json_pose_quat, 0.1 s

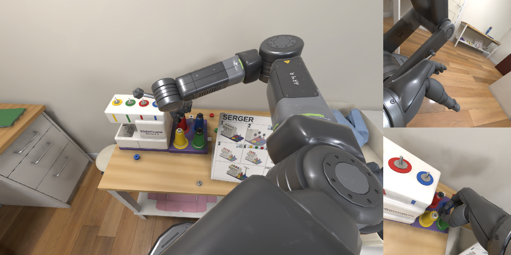R 436 -268 971, 0 0 -100, 63 -78 0, 4, tips 15 33 124, 16 61 126, 7 44 63, -10 42 56, -22 41 51. L -82 334 539, -77 44 -47, 51 86 -3, 96, tips 15 12 123, 21 -106 124, 4 -106 125, -13 -107 122, -28 -104 102. Base. Head -37 49. Camera 60 -48 1418, 51 -40 -76, -61 -80 1
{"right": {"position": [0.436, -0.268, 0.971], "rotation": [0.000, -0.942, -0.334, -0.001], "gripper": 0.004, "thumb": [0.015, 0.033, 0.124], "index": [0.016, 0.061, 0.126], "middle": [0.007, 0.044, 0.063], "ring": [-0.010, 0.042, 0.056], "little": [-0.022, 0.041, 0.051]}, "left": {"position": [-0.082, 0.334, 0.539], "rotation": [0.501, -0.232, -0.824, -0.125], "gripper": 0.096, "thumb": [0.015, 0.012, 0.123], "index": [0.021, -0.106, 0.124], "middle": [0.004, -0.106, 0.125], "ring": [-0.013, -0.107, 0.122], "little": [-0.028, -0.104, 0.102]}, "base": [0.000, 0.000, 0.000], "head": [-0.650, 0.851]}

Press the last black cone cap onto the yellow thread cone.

{"right": {"position": [0.435, -0.272, 0.934], "rotation": [0.000, -0.946, -0.323, -0.002], "gripper": 0.000, "thumb": [0.017, 0.051, 0.118], "index": [0.019, 0.042, 0.119], "ring": [-0.010, 0.042, 0.057], "little": [-0.021, 0.041, 0.051]}}
